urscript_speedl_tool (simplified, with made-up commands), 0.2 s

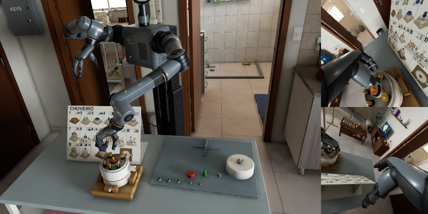R -410 427 1218, 0 100 0, -67 0 -74, 96, tips 17 -13 122, 29 106 123, 6 107 125, -18 107 121. L -297 691 911, -1 100 0, 100 1 -5, 23, tips 17 -27 123, 25 -67 125, 6 -66 124, -13 -40 66. Camera 1717, -4 48 88, 100 8 0

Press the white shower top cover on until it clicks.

right: speedl(in_tool([0.000, 0.000, 0.000, 0.00, 0.00, 0.00]), a=5)
right: rq_move(0)
right: set_thumb([0.000, 0.000, 0.000])
right: set_index([0.000, 0.000, 0.000])
right: set_middle([0.000, 0.000, 0.000])
right: set_ring([0.000, 0.000, 0.000])
left: speedl(in_tool([0.000, 0.000, -0.179, 0.00, 0.00, 0.00]), a=5)
left: rq_move(194)
left: set_thumb([0.000, 0.000, 0.000])
left: set_index([0.000, 0.000, 0.000])
left: set_middle([0.000, 0.000, 0.000])
left: set_ring([0.000, 0.000, 0.000])
